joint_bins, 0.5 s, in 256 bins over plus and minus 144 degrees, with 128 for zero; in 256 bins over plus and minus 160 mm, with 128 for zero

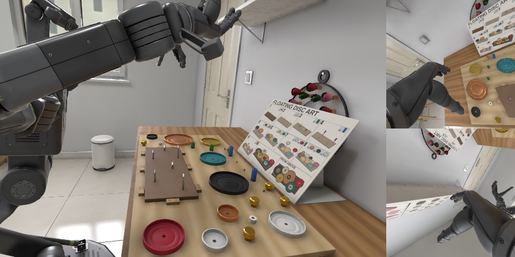R joints 71 106 -38 104 11 18 -59, 439 -487 526, 56 3 83, 66 59 -47, 96, tips 15 -12 123, 24 105 124, 6 106 125, -10 40 66, -21 39 59. L joints 133 15 -80 72 -94 98 -123, 523 32 385, 0 0 -100, -100 0 0, 96, tips 15 12 123, 21 -106 124, 4 -106 125, -13 -107 122, -28 -104 102. Torso joints 219. Base. Camera 158 -883 372, 46 84 -27, 89 -46 7

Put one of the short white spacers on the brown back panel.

146 121 105 130 149 105 159 255 128 128 128 128 128 128 128 128 128 128 128 128 128 128 128 128 128 128 128 128 128 128 255 128 128 128 128 128 128 128 128 128 128 128 128 128 128 128 128 128 128 128
